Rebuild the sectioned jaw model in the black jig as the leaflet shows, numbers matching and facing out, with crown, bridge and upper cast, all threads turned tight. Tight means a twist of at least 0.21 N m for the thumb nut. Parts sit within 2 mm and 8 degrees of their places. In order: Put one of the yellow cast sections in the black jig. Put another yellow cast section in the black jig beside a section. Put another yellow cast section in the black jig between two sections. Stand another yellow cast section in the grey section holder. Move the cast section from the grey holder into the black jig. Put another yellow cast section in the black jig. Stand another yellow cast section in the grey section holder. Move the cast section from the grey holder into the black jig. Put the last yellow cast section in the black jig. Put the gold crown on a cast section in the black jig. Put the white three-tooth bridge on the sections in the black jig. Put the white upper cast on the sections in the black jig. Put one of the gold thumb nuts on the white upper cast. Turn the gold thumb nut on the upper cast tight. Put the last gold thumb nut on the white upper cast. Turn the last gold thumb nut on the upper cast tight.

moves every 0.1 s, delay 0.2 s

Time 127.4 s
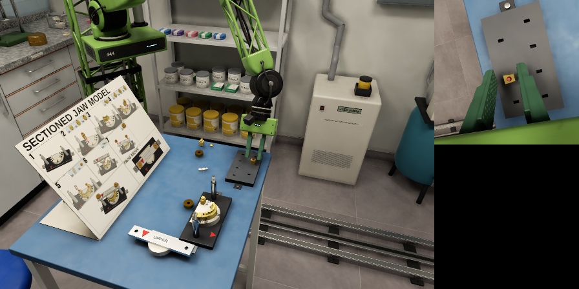C534 R527655449485588456405500533028e487505524

R500505499
hold
hold
R500499500500500500483
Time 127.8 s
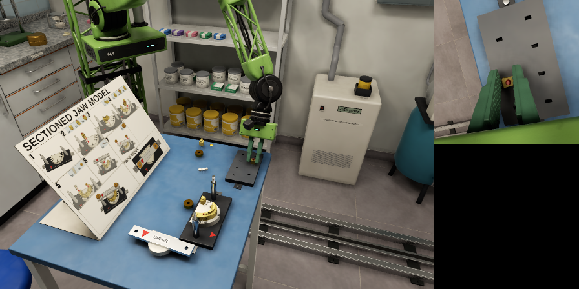C534 R527659449485588455406500533017e488508523

hold
hold
hold
hold
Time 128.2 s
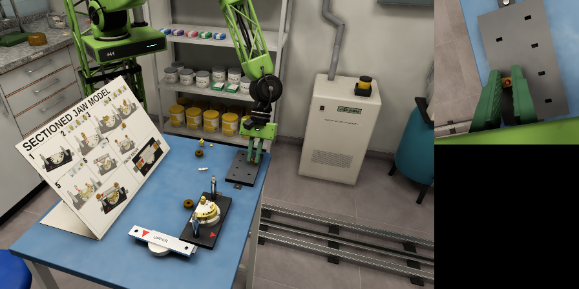C534 R527658449485588455406500533014e488508523

hold
R500490500
R500479499
R498472497499497500500
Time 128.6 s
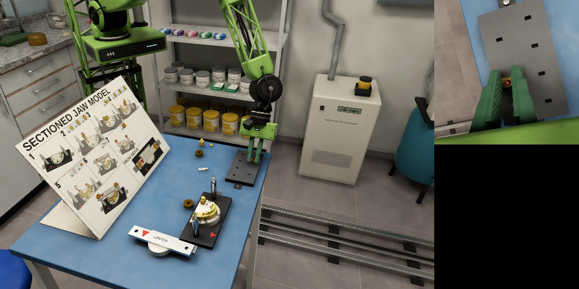C534 R527658449485588455406500533014e488508523

R497473494498493499500
R496469491498488498500
R495465487497484498500
R493462485496482498500
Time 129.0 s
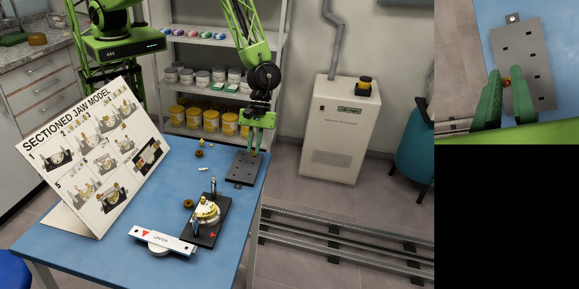C534 R526647447489587453403502526014e484500525

R493463483496481497500
R490466480497481497500
R486472476498481498500
R485478473498481499500
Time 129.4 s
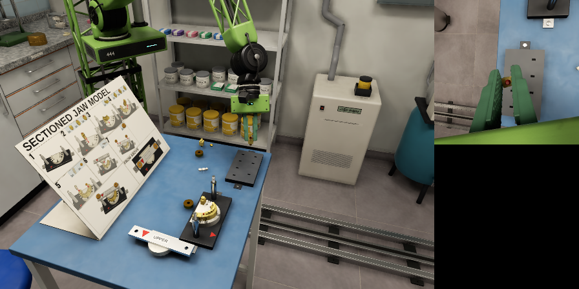C534 R523631440505585447400506499014e474487525

R482484471498481499500
R479490466498481499500
R476496463498481500500
R476501463499481501500
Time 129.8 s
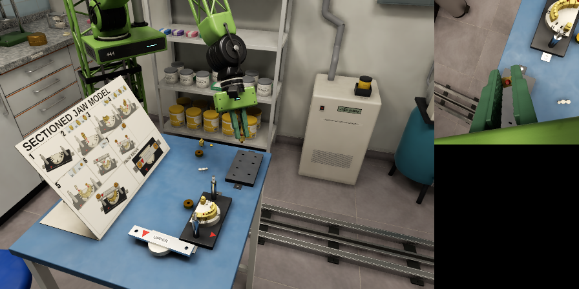C534 R516622429521583449405506471014e460480520

R478504466499481501500
R479510469500482502500
R481516471500482503500
R484524475501482504500
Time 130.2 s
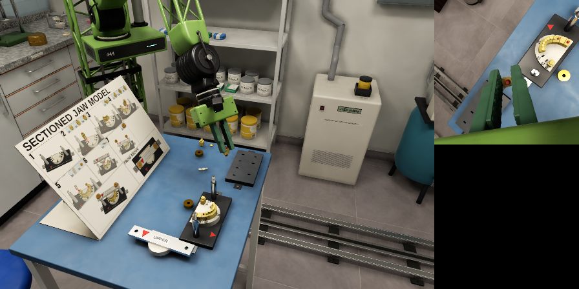C534 R506623414534583455417504445014e447482509

R485529480502482504500
R487533485502482504500
R489532487502483505500
R492527491501487504500
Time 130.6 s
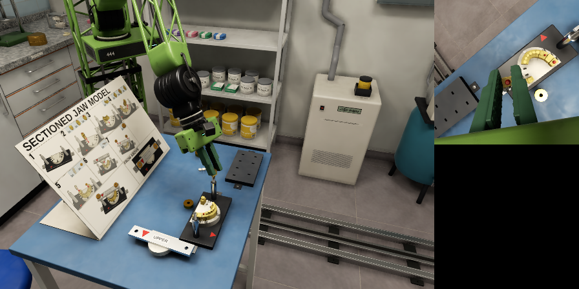C534 R499634404539586467434501425014e440493497

R495522494501491503500
R497519497
R498518498
R499511499
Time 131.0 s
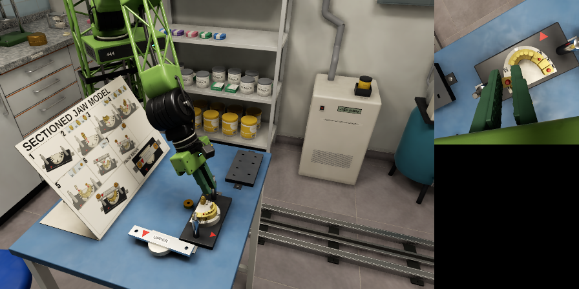C534 R496645401540588476448500414014e437505489

R500504500
hold
hold
R500501500
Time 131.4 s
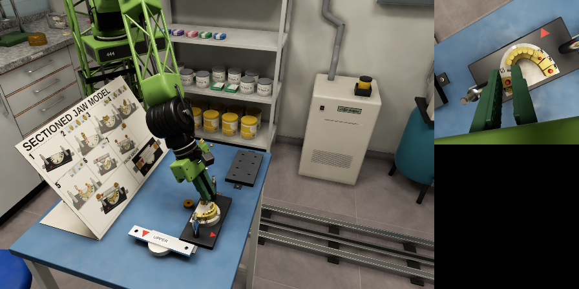C534 R495649400540588476448500414014e438509487

R500502500499501500500
R499503500
R499504500
R499505500
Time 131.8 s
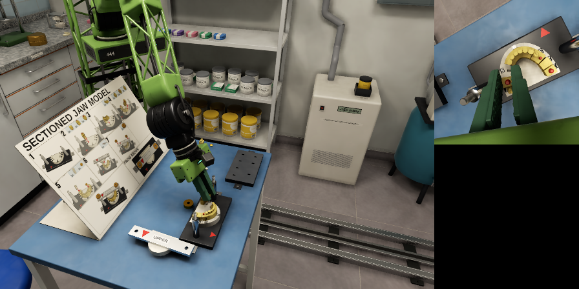C534 R495650400540588474448499415014e438509488

R499505500
R500505501
R500506500
hold
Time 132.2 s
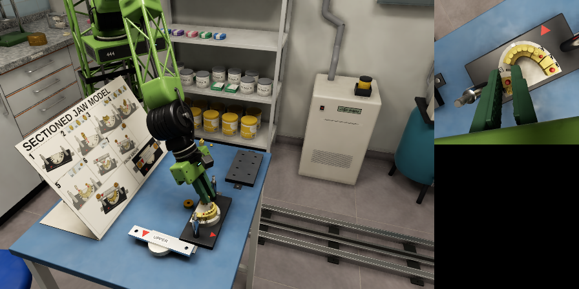C534 R495652400540588474447499415014e438510487

hold
hold
hold
R500503500
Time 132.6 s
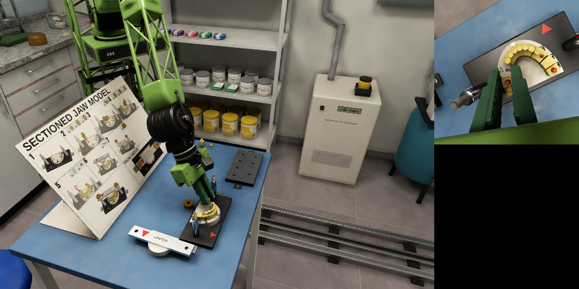C534 R495653400540588474447499415014e438511487

R500505500
R500503500
R500499500500500500510
R500498500500500500508
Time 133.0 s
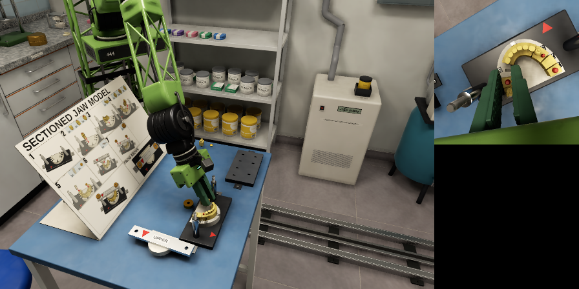C534 R495654400540588474447499415014e438512486

hold
hold
hold
hold
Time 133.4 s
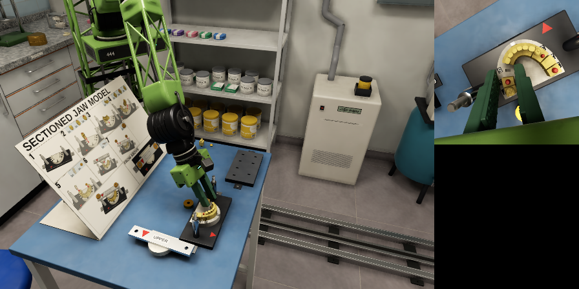C534 R495654400540588474447499415022e438512486

R500490500
R501480500500500499500
R506473498500502496500
R511473496501505492500
R517471494501507488500
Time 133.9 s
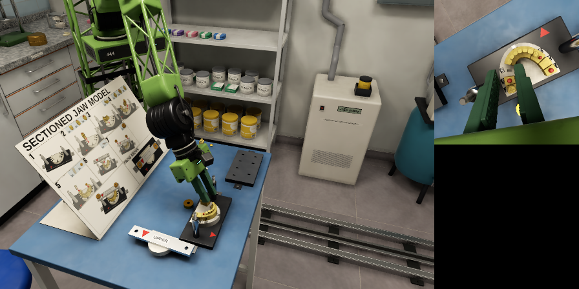C534 R496648400541588474447500415022e438509487

R520467494501508485500
R520468501501509484500
R517472510502510485500
R513479517503511486500
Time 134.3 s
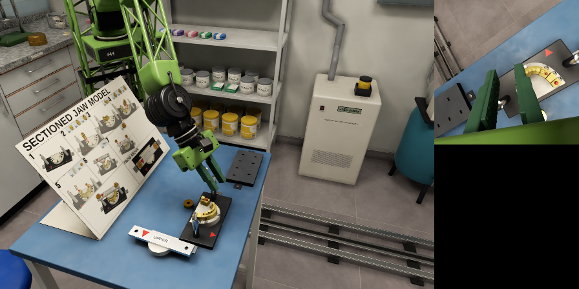C534 R503635398553579470439511422022e436503490

R508485522504511487503
R505491527504512489500
R503492530504513490500
R500495533504513492500
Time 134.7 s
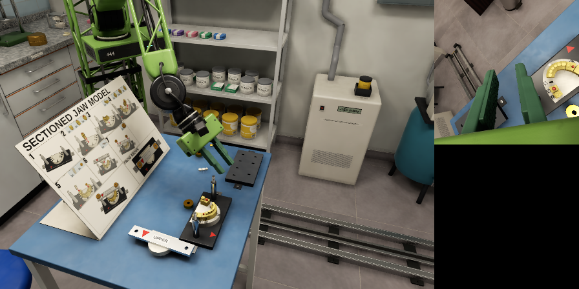C534 R508627406562570464431528433025e437495494

R497499535504513494500
R496500538504514496500
R496501539503514498500
R494503538503514499500
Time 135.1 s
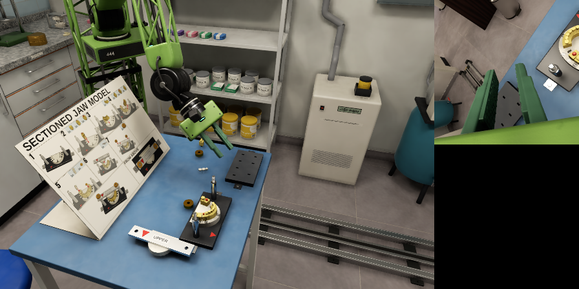C534 R507625421562565456423539450025e440487501

R493507538502514501500
R491508537501515503500
R489510537501515504500
R487513537501515506500
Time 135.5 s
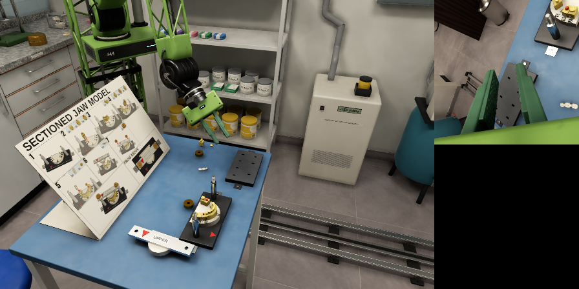C534 R504627437552566446414541468025e446480510

R486515537501514507503
R486517537501514509500
R483519536501515510500
R482522536501515512500
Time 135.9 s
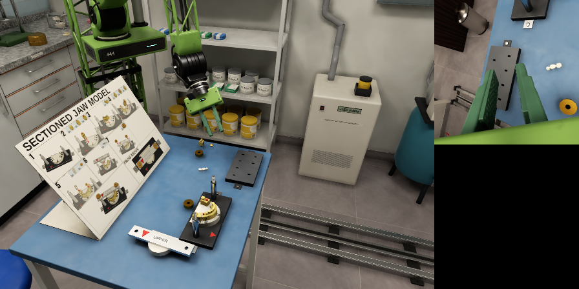C534 R499633453534571438407533488028e456477519

R481522535501515513500
R481522535502515513500
R482522535502514513500
R485519530502512512500
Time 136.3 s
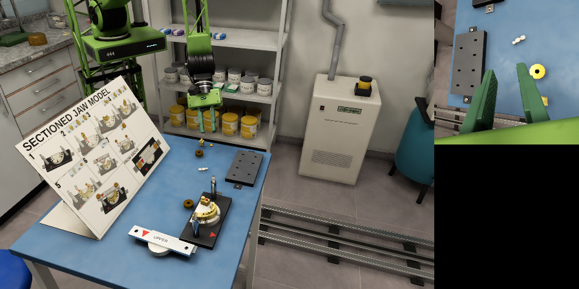C534 R490641469507575434402517509028e468480527

R488515524502510510500
R492510515502507506500
hold
hold
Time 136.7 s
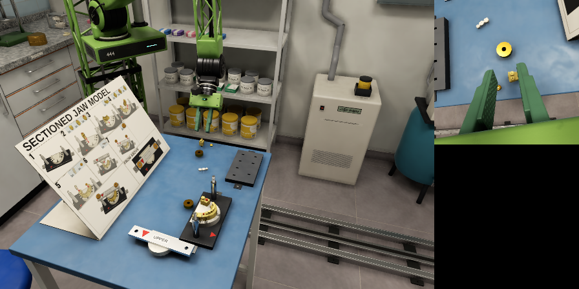C534 R484649481485576437403501525028e480486532

hold
hold
hold
R501500499
hold
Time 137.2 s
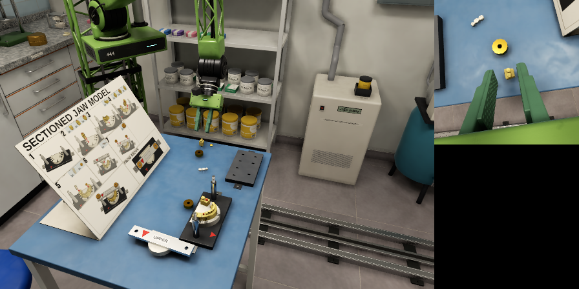C534 R484649481483576438403500526028e481486533

hold
R499506496
R498513493500501500500
R497516492
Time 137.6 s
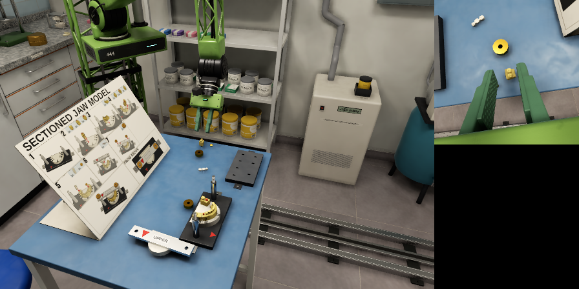C534 R484649481483576438403500526028e481487533

R498515494500501500500
R499513496
R500513498500500500490
R500508499
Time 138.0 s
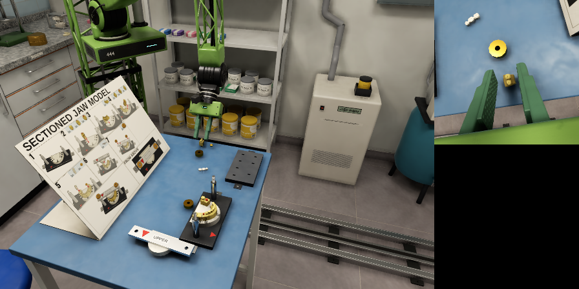C534 R483656478482577438404500528028e482492529

R500503499
hold
R500501500500500500482
hold
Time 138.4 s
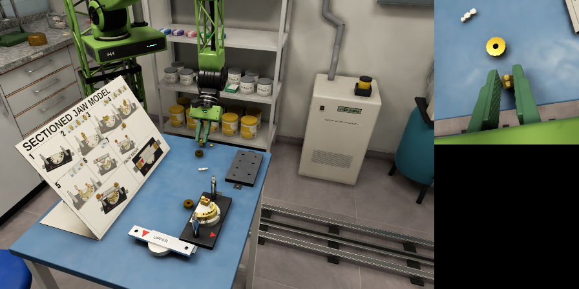C534 R483659478482577438404500528018e483496527

hold
hold
hold
hold
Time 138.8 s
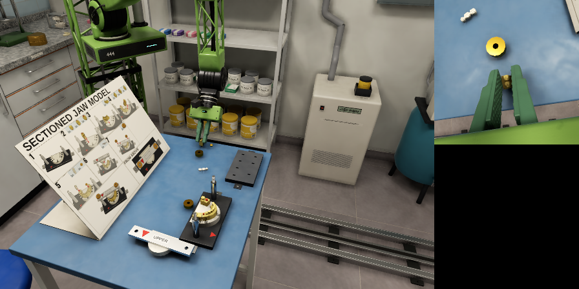C534 R483659478482576438404500528014e483496527

hold
hold
hold
R499500500
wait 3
R500490500
R501480499
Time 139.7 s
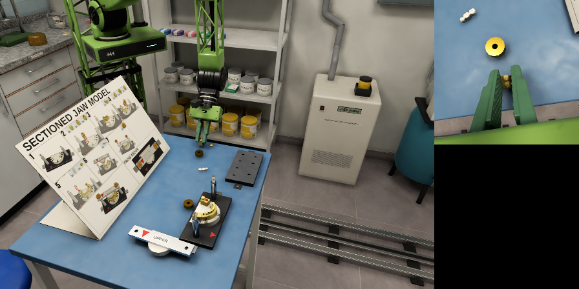C534 R483659478482577438404500528014e483496527

R501472496500498500500
R502470491500495500500
R503464484500491500500
R504459478500488500500
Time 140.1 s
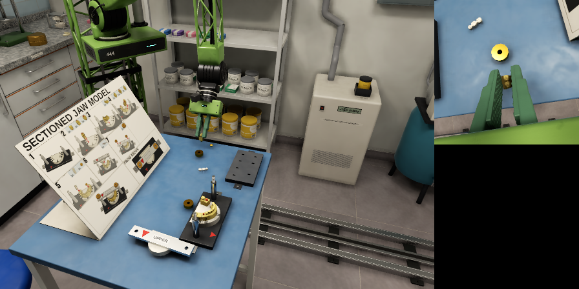C534 R483651477483576438404500527014e480489530

R505458472500486500500
R507459468500485500500
R508465461500484499500
R508472455500484499500
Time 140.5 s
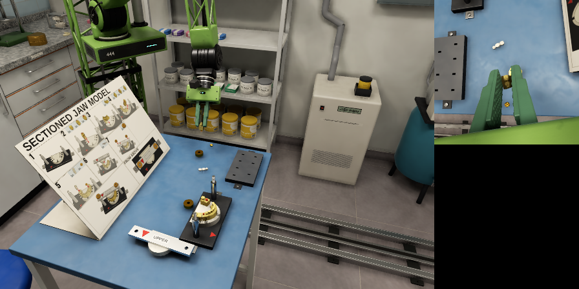C534 R485635468493576436401500510014e468475531

R508482451500483500500
R509488449500483500500
R509495447500484499500
R508500448500485499500
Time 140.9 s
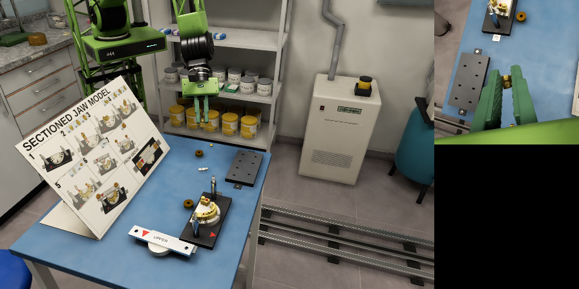C534 R488623450508577436401500487014e454468526

R508503454500486499500
R507505460500487499500
R506506466500489499500
R505509471500491500500
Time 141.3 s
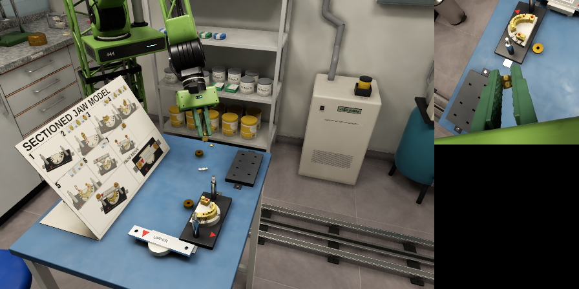C534 R492622428523577440406500465014e446473516

R505510475500491500500
R504511477500492499500
R503513477500493499500
R505515479499493500500
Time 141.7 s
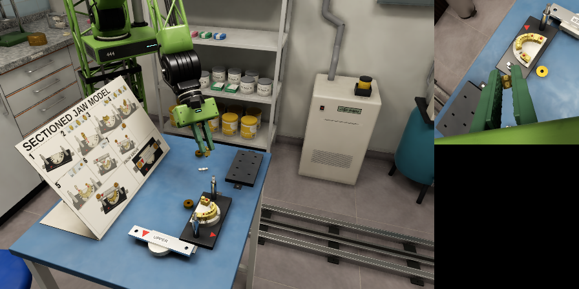C534 R494625415531577444413500451014e442480507

R504519482499492500500
R503520483500492499500
R503522483500492499500
R504523484500491500500
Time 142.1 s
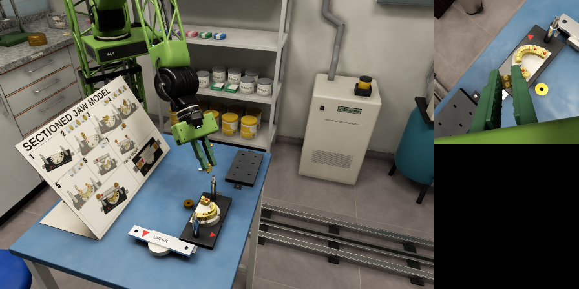C534 R496631406537577448418500442014e441489500

R503524486500492500500
R501521488500494500500
R501519493
R501519497500498500500
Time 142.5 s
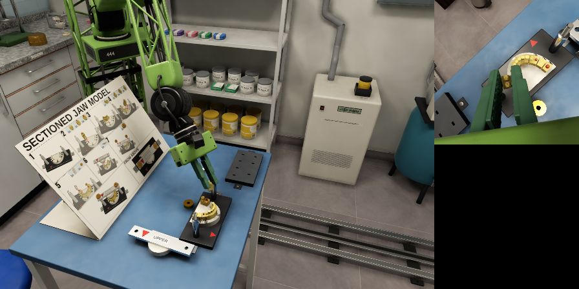C534 R497641399543577453426501433014e439500492

R501513499
hold
hold
hold
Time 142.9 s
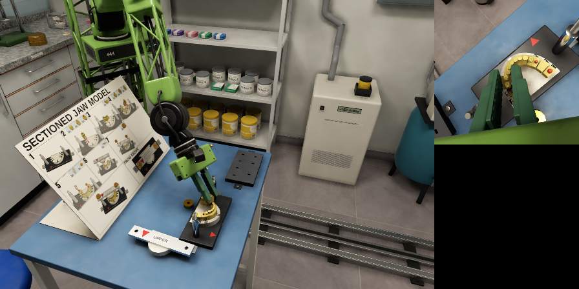C534 R497649397545577455428501430014e439507489

R501501499500502500500
R501501499499503500500
R501501500
hold
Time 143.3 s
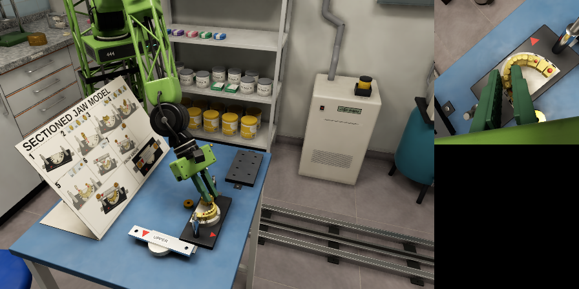C534 R497649397545577454428501431014e439507489

hold
R501499500500499500500
R501500500501499500500
R500502500501499500500
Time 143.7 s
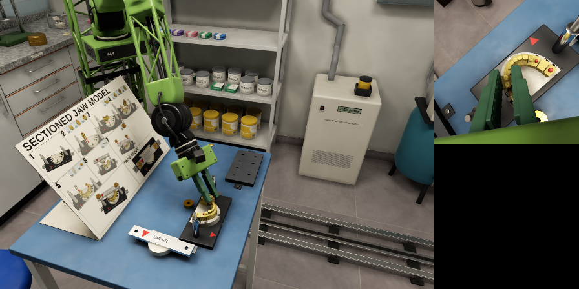C534 R497649397544576453427500432014e440508489

R500504500
R500504500
R500504500
R500505500
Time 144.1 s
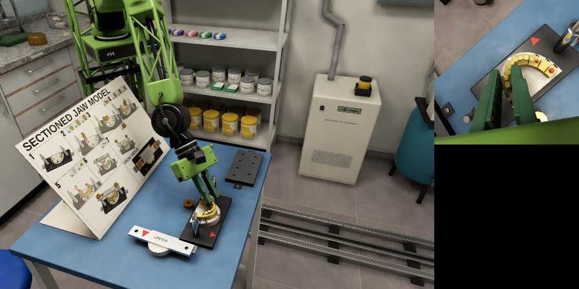C534 R498650397545577454428501431014e440508489

R500506500
R500504500
hold
hold
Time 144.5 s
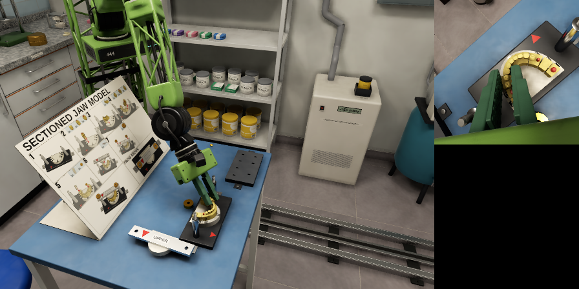C534 R498652397545577454428501431014e440510488

R500501500
R500502500
R500501500
R500499500500500500510
R500499500500500500508
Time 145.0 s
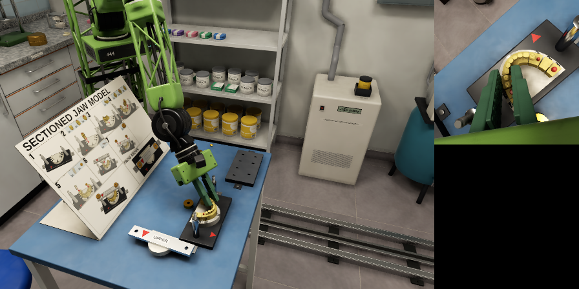C534 R498653397545577454428501431014e440511488

hold
hold
hold
hold
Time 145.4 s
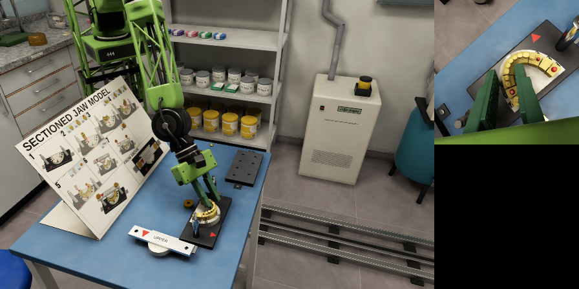C534 R498653397545577454428501431022e440510488

R500490500
R502481501
R508475505501503500500
R515476509503506499500
R524474514504508498500
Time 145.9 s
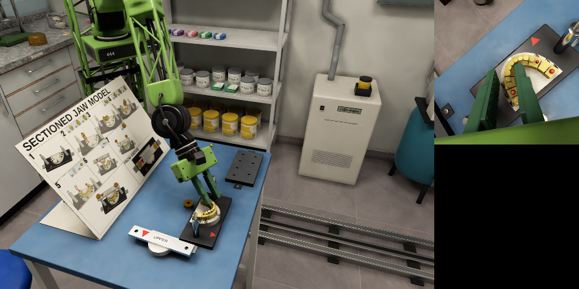C534 R498648397545577454428501431022e440507489

R529471519505510498500
R528474528506512499500
R523478534506512500500
R515485540507513501500
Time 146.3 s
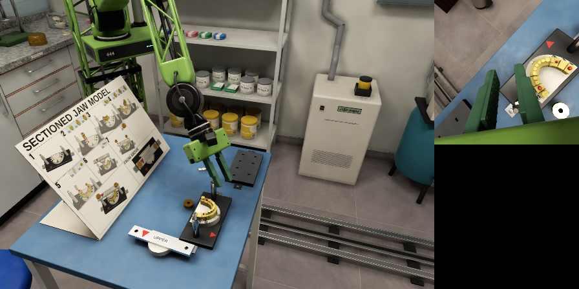C534 R507637403541578454420506440022e446498497

R510491542508514501500
R505496537506512501500
R501499531504509501500
R499501528503508501500
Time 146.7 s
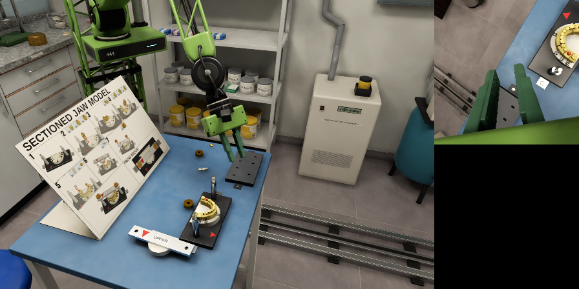C534 R515630419532583454410511458022e454488509

R499500529503508501500
R498502537503510502500
R496505546504513502500
R493507551503515503500
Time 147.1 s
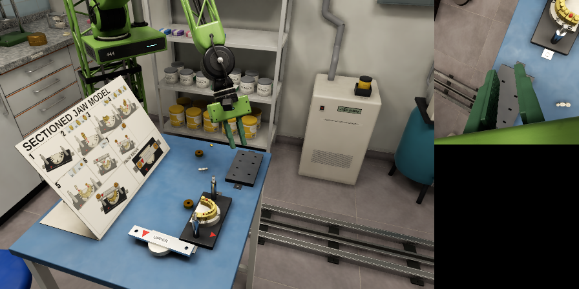C534 R515629431525586456405512470022e458482516

R489511552503516503500
R485517550503516504500
R480520547502515504500
R476525542501515504500
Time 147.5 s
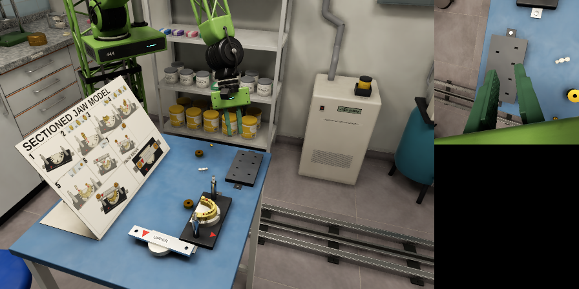C534 R513632452513589456401510491022e465477526

R473530538500516505500
R472532534500515505500
R473531531499514504500
R477525524499511503500
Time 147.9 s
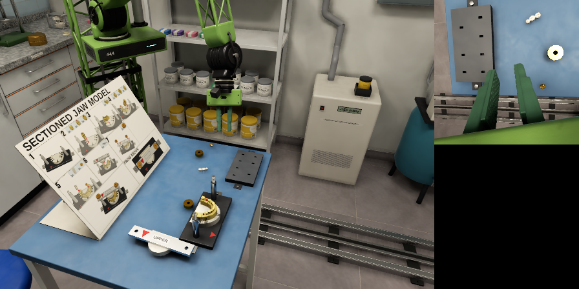C534 R503642470498590456401504514022e472479531

R484518517499508502500
R491510509
R496504504500501501500
hold
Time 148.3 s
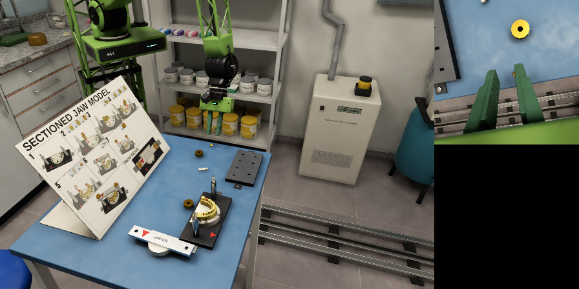C534 R494652480487589455405501530022e478485531

hold
R500501500503504497500
R499502500505508494500
R497502501507511492500
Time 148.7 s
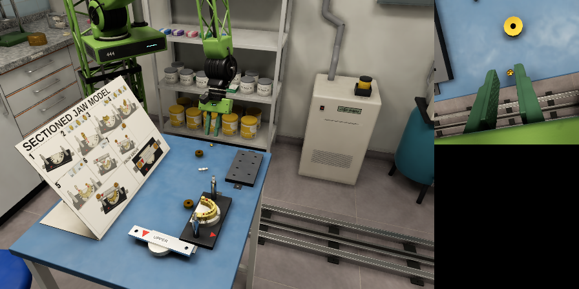C534 R493653481486588455405500531022e479486531

R497503502509513491500
R497503501509513490500
R498503501509513489500
R498502501508512490500
